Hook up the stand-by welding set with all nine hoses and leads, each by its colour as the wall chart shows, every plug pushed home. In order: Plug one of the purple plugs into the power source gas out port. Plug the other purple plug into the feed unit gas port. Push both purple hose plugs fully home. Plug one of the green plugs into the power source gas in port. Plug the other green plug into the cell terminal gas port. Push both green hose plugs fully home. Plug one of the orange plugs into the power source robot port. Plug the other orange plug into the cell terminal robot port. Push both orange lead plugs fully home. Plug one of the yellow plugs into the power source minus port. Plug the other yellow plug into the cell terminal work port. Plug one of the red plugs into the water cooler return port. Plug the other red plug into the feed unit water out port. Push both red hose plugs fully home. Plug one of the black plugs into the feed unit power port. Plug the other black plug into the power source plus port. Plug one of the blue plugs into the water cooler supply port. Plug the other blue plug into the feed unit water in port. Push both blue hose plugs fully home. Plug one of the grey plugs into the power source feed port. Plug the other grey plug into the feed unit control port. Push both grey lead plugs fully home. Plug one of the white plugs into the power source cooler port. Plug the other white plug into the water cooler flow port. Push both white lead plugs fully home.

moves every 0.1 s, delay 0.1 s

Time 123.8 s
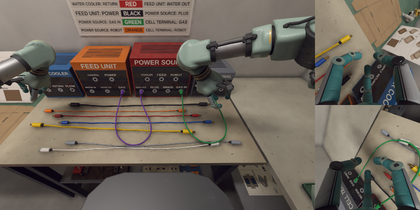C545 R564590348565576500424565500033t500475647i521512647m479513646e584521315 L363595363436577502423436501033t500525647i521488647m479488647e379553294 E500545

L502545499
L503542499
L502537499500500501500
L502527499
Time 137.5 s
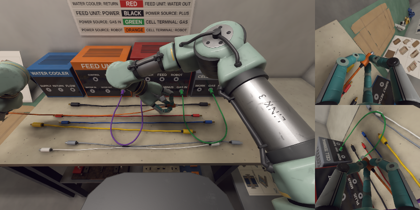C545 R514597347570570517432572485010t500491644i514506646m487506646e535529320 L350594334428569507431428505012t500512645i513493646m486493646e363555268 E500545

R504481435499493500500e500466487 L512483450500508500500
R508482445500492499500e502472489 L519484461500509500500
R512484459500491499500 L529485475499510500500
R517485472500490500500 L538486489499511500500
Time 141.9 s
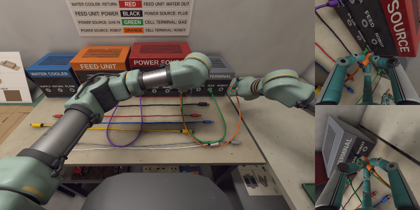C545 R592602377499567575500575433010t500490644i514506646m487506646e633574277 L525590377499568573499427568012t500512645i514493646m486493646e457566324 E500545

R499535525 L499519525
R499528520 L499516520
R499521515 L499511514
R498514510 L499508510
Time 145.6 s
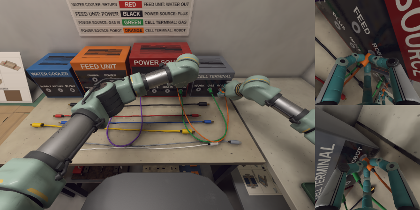C545 R591615393498567575501575433010t500491644i514507646m487506646e625581287 L524597393499569572499428569012t500511645i514492646m486492646e460568324 E500545

R499499503 L497500503502501500500
R499499503 L497499503
hold
L498499502
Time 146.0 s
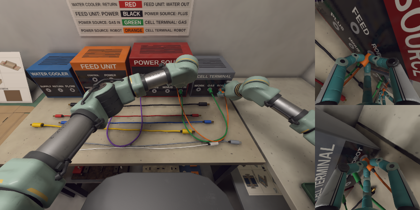C545 R591615393499566575500575434010t500491644i514507646m487506646e624582287 L524597393500568573500427568013t500511645i514491646m486492646e460568324 E500545

Rt500503499 Lt500496497i489507494m511507494
hold
hold
Lt500498499i488506494m512505494
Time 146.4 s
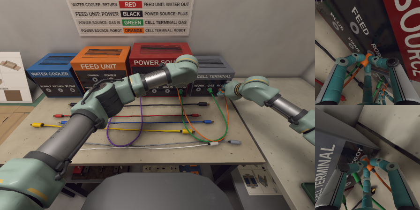C545 R591615393499566575500575434010t500491644i514507646m487506646e624582287 L524597393500568573500427568011t500509643i514493646m486493646e460568324 E500545

Rt500505497i484492491m516492490 Lt500497498i486507492m515506492
R499499505t500511493i477487485m523488484 L497499504t500491495i478511486m523510486
R499499506t500509495i481489489m519490488 L497499506t500492496i482509489m519509489
R499498504t500503499i493496497m507496497 L497499504t500498499i494503497m506503497
R499499501t500498501i501501500m499500501 L497499502t500502501i501499501m499499501
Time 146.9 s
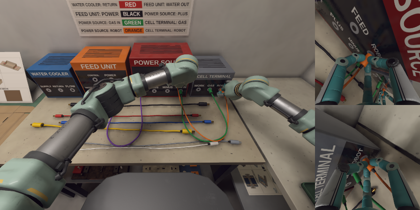C545 R591615394499566575500575434009t500492643i514507646m487506646e624582288 L524597394500568573500427568009t500508642i513493645m486493645e460568324 E500545

R499499500t500496501i502502500m498501500 L497500501t500504501i502499500m498499500
R499500498501500500500t500495501i503502500m497502500 L497501499501500500500t500506501i503499500m497498500
R499502491503500499500t500494501i503502500m496502500 L498503490504500500500i503499500
R499504484506500499500t500490501i504504500m495504500 L498505482507500500500i502499500
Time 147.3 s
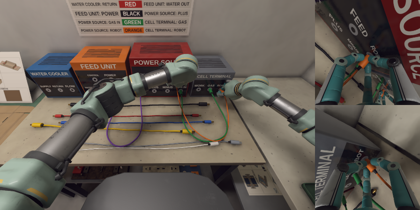C545 R591615394499566575500575434015t500489644i517508646m485507646e624582286 L524598394500568573500427568015t500511643i515491645m484492646e460568323 E500545

R500507479508500499500t500491502i502502500m497503500 L498507476510499500500m499499500
R500507478509500500500 L498508476511499500500
R499506484 L498507482509499500500
R498503491504500500500m500501500 Lm501500500
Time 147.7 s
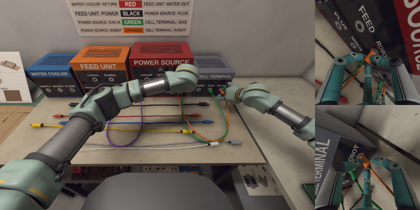C545 R591617388499560580501580440027t500479646i519511646m481510646e628585279 L524600388500560580500420560021t500515644i517491646m482491646e456574323 E500545

L499502495
Rt500499500i497499500m503499500 Lt500506503i498501501m503500501
Ri496498500m504498500 Lm503501501
Ri496498500 Li497501501m503501501
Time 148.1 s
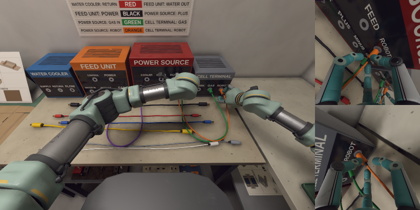C545 R591618387500558582501582442027t500477647i518510646m482510646e628585279 L523601386499558582500418558021t500518645i517491646m483491646e456575322 E500545

Ri496498500m504498500 Li496502500m504502500
Ri496498500m504498500 Li496502500m505503500
Ri496498500m504498500 Li496502500m505503500
Ri496498500m504498500 Li496502500m505503500
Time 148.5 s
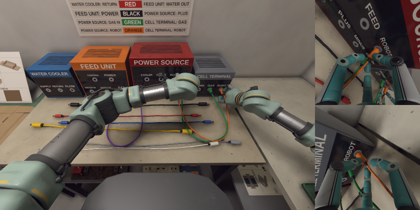C545 R591618387499558582501582442020t500477647i514508647m486508646e628585279 L524601386499558582500418558017t500521647i513493647m488493647e456575322 E500545

Ri496498500m504498500 Lt500497499i497502498m503502498
Rt500503499i497498498m503498498 Lt500493497i493504496m507504495
Rt500506498i494497496m505497496 Lt500491497i493504496m508505495
Lt500493498i496502498m506504496
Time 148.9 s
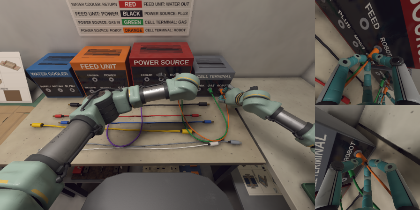C545 R591618387499558582501582442013t500478646i509506646m491505646e628585279 L524601386499558582500418558010t500520646i508496644m490494646e456575322 E500545

Rt500506498i496498498m504498498 Li496502498m507504496
R499498498 Lt500493497i495503497m508505495
R499496498 L499496499t500492497i494504497m509506495
R500494498 L499494499t500491496i493504496m510507494
R500493500 L499493500t500490496i492505495m511507493
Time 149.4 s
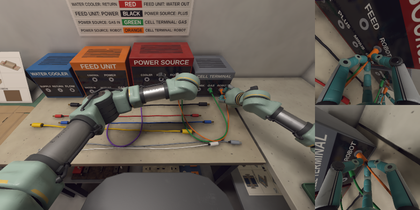C545 R591618387499558582501582442010t500479646i508505645m492505645e628585279 L524601386499558582500418558009t500519646i507496644m491494646e456575322 E500545

R500493502i495497498m504497498 L499494502t500490496i491506495m512508493
R499495506t500505498i494496497m505496497 L498495506t500490496i490506494m513508492
R499496509t500506498i493495496m506496496 L498497510t500489495i489507493m514509491
R499498512t500506498i492495496m508495496 L498498513i488507492m515510490
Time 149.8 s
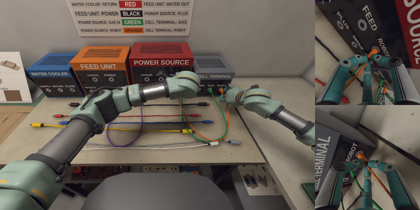C545 R591617388499558582501582442009t500481645i508505645m492505645e628584279 L524599387499558582500418558008t500517646i507496644m491494646e456574323 E500545

R499499514t500507498i491494495m508495496 L498499514t500488494i487508491m516511489
R498499515t500507497i490493494m509494495 L497499515t500488494i486509491m517511489
R499499515t500507497i489492493m511492494 L497500515t500487494m518512488
R499499514t500507497i488491492m512491493 L497500513t500487493i484511489m519513487
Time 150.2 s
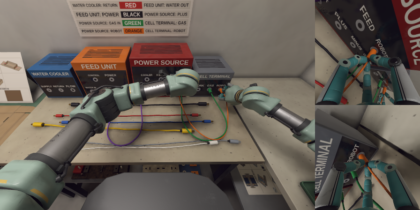C544 R591616391499558582501582442007t500485644i507507645m493507644e627585283 L524599391499558581500419558007t500515645i507495644m491493646e457573325 E500545

R499499511t500507497i487490492m512490492 L497499512i483512488m520514486
R500498510t500507497i487488491m513488491 Lt500487493i482513487m521515485
R500498510t500507497i486487490m514488490 L497499512i481514486m521516484
Rt500508496i485487489m515487489 L497499511t500487493m522517483
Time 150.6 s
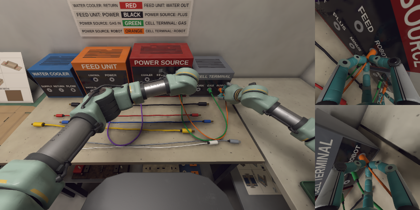C544 R591616393499558581501581442007t500487643i507509645m493508645e626585285 L524599392500558581500419558007t500512644i507493644m492491646e458573325 E500545

R499498510t500509496i484486488m516486489 L497499511t500487493i480515485m523517483
Ri483485488m517486488
Rt500510495i482485487m518485487
Ri481484486m519484486
Rt500511494i480484485m520484485
R499498509i480483484 L497499510
R499498504 L497499505
R499498499i480484484 L497499501
R499498498t500506497i487489490m513489490 L497499499t500493496i487511491m515512489
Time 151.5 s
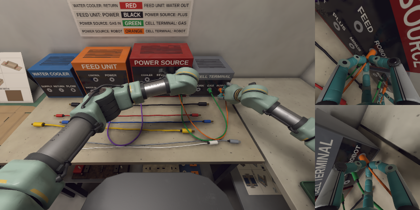C544 R591616392499558581501581442007t500488643i507509645m493509644e626585284 L524598392500559581500419559007t500512644i507493644m492491646e457573325 E500545

R499498498t500496501i502497498m498497498 L497499499t500504500i502502498m500504497
R499498498t500489503i513504502m487504502 L497499499t500511503i513495502m488497501
R499497497t500489503i515505502m485505502 L497498498t500511503i515494503m486496501
R499497496t500490503i514505502m486505503 L498497496t500511503i514493503m486495502
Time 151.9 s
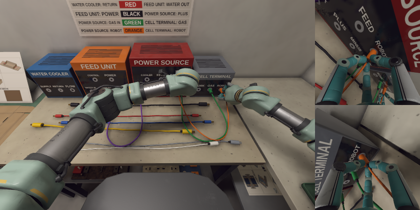C545 R591616390499558582501582442018t500481645i513509645m487509645e627584281 L524599390499558581500419558017t500519645i513492644m487491645e456573323 E500545

R500495493t500496501i506502501m494503501 L499495493t500504501i506497502m494497501
R500492489t500500501 L499492489m499499500
R500489486t500501500i499500500m501500500 L498489487t500499500
R503483484 L494483484i499500500
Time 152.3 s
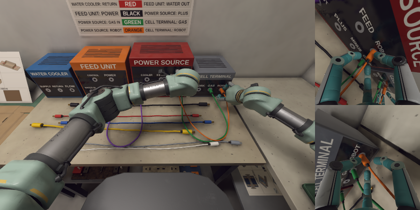C545 R591615388500558582501582442035t500475647i522513647m478513646e628584280 L524598388499558582500418558035t500526647i522487647m478487647e456573322 E500545

R507476483 L490477483
R510471484 L488472483
R509471485 L488471485
R506478489 L491477489
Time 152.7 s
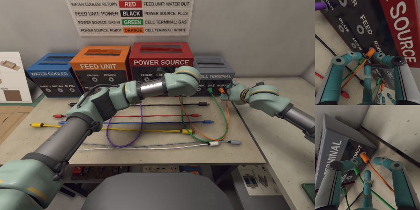C545 R593610384500558582501582442033t500476647i521513646m479512646e631580276 L522593384499558581500419558034t500525647i521487647m478487646e454572323 E500545

hold
hold
R500497499
hold
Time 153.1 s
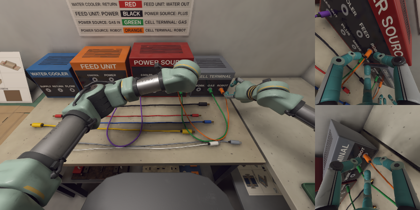C545 R595605382499558582501582442033t500476647i521513646m479512646e633577275 L520587381499558582500418558034t500525647i521487647m478487646e452570324 E500545

hold
R498491495500501500500t500498500i501500500m499501500 L494493495500499499500t500501499i501500499m499500500
R496484492500503500500 L488489491500497499500
R494476488500505501500t500499500 L476486487499495499500t500501500
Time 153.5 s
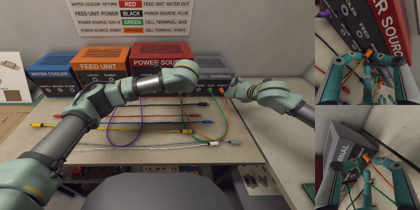C545 R595604381500558582500582442034t500475647i522513646m478513646e633576274 L519587381499558581499419558034t500525647i521487647m478487646e452570324 E500545

R491471487499508501500 L466486484499492499500
R489468485499511501500 L453488483499490499500
R486467485498513502500 L443491482498487499500
R484467485498515502500 L435494482498485498500e454477501
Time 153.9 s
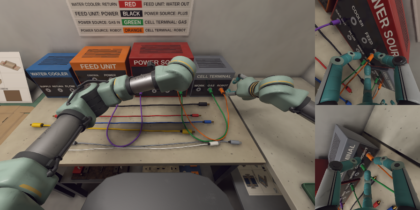C545 R593597378505558581496581442036t500474647i522513646m478513646e633574276 L511584377495559581495419559036t500526647i522487646m478487646e447569324 E500545

R483467485498517502500 L431496481498484498500e445455500
R483469485498517502500 L428498481498483498500
R483471484498518502500 L427500480497483498500
R484474484497518502500 L427503480496482498500
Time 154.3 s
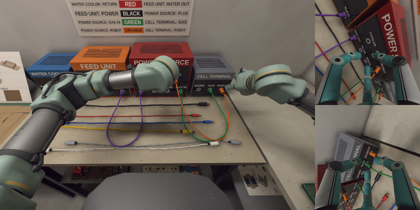C545 R589588374516560578484580442036t500474647i522513646m478513646e630572283 L492582372484560578484420558036t500526647i522487646m477487646e432559324 E500545

R484478484497519502500 L428506479496481498500e453463486
R484483484497520502500 L429509479497480498500
R484488483498521502500 L430512478497480498500
R483492483498521502500 L431515477497480498500
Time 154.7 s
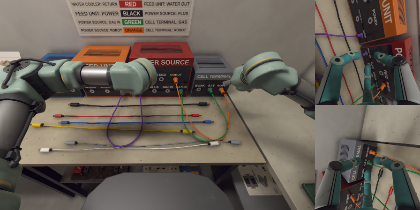C545 R585582369529563572471577444036t500474647i522513646m478513646e625567292 L470584366471563572471422556036t500526647i522487646m477487646e417547320 E500545

R483494483498521502500 L431517477496479497500
R483496483497521502500e480450524 L431518477496479497500e458497478
R484497483497522503500e478442521 L431518477496479497500e460503477
R485497482497522503500e475437518 L432518477497479498500
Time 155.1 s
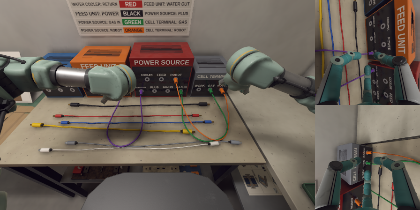C545 R580580363543566561456575450036t500474647i522513646m478513646e617552301 L446590358457567561456426550036t500526647i522487646m477487646e400542312 E500545

R486497481497523503500e471437516 L432518477497479498500
R486497481497523503500e469441514 L432518477497479498500
R486498481497523503500e466448513 L432518477497479497500
R486498482497522503500 L432518477497479497500
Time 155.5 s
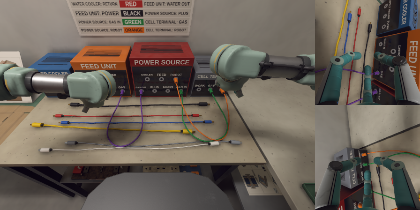C545 R576580358554569548443572460036t500474647i522513646m478513646e609533306 L425596351447569548444428542036t500526647i522487646m477487646e388544303 E500545

R486498482497522503500 L432519477497479497500
R486499483498522503500 L433518478497480498500
R487500484498521503500e466468507 L434518480497480498500
R487503486498520502500e467475508 L436518483497481498500
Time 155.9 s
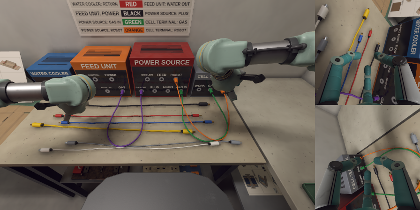C545 R572580352561572532433569472036t500474647i522513646m478513646e599522308 L404602344440573534434431530036t500526647i522487646m477487646e376548292 E500545

R488505489497519503500 L438518486498482498500
R488509493497518503500 L440518490498483498500
R489513496497517503500 L442518493498484499500
R489515498498516502500 L444517496498485499500
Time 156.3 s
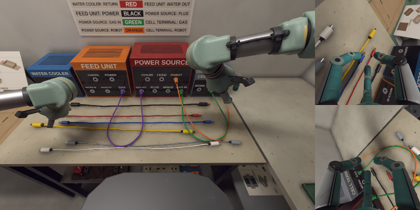C545 R568582349565574517427567485036t500474647i522513646m478513646e591517311 L385609340437575520427434519036t500526647i522487646m477487646e369553282 E500545

R490516499498515502500 L447516498498486499500
R491514499499513502500 L453514499499488499500e494516488
R493512499499511502500 L461512499499489499500
R495509499499508501500 L471509499500492499500
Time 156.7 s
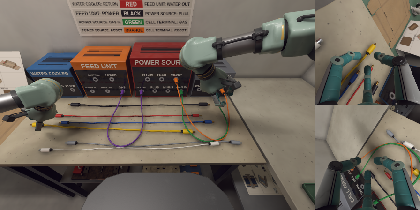C545 R565587348565576507425565494036t500474647i522513646m478513646e586518313 L370613339436576510425435510036t500526647i522487646m477487646e367556278 E500545

R497506499499506501500 L480505499500494499500
L489502499500497500500
hold
R501500499 L499499499
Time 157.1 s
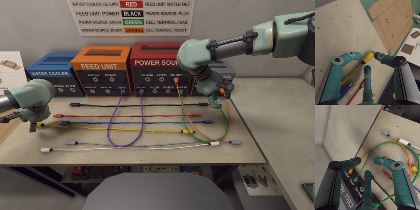C545 R564590348565576501424565499036t500474647i522513646m478513646e583519315 L362617339436577504423436505036t500526647i522487646m477487646e366559276 E500545

hold
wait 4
R502499498 L502498499
R503500498 L504498499
hold
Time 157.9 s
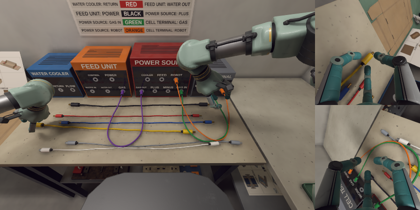C545 R564590348564576500424564499036t500474647i522513646m478513646e583519315 L362617339436577504424436505036t500526647i522487646m477487646e366559276 E500545

hold
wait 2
Lt500499500
L498502503t500498500i499501500m502501500
L494507508t500494498i493504498m507504498
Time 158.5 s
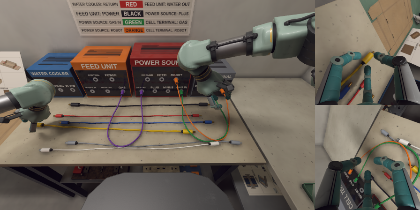C545 R564590348564576500424564499036t500474647i522513646m478513646e584519315 L362617339436577504424436505035t500526647i522487646m477487646e366559276 E500545

L490514514t500498500i499500500m502501500
L488519516t500494498i493504498m507504498
L490522514t500502501i502499501m499499501
L493522511t500501501i501499501
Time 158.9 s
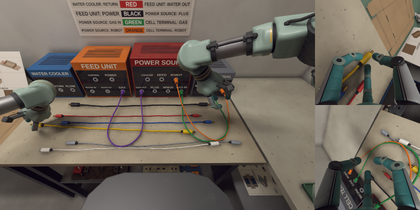C545 R564590348564576500424564499036t500474647i522513646m478513646e584519314 L359622344436577504424436505024t500520646i517490645m483490645e368562279 E500545

L496518506
L499513502
L500507500
Lt500495499i497502500m503502500
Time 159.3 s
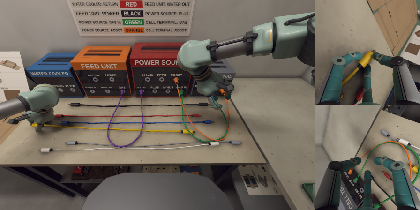C545 R564590348564576500424564499036t500474647i522513646m478513646e584519314 L358627346436577504424436505029t500523647i519489646m481489646e369564280 E500545

Lt500494500i492504501m504502501
L501502499i497501501
Lt500501500i501499500m502500500
Lt500495497i495502497m506502497
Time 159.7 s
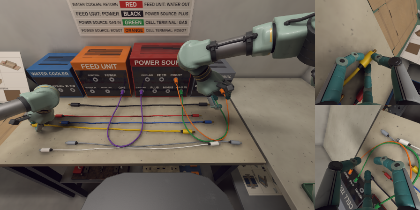C545 R564590348564577500423564499036t500474647i522513646m478513646e583519315 L358628346436576504424435505021t500519647i517492647m483492647e369564281 E500545

R501499499 Lt500490495i488505494m511505494
Lt500485493i483507491m515507491
Lt500486494m515507492
L501500498
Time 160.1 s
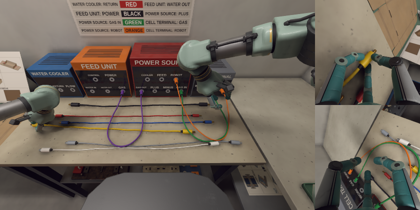C545 R564590348564576500424564499036t500474647i522513646m478513646e583519315 L357628346435576504424435505019t500518646i516493646m485493645e369565281 E500545

L502497498500500501500
L503494498500500502500
L504491498500500504500
L504489499500500505500t500491496i484507492
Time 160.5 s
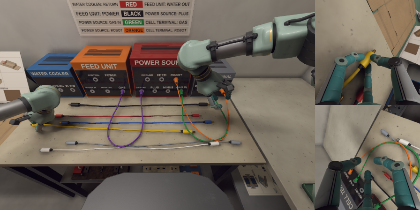C545 R564590348564576500424564499036t500474647i522513646m478513646e584519315 L358627346434575504425434505017t500515645i516493645m485493645e369564281 E500545

L504486499501500507500
L504486499501500507500t500496498i483507491m516507491
L504488498
Li483506491m517506491
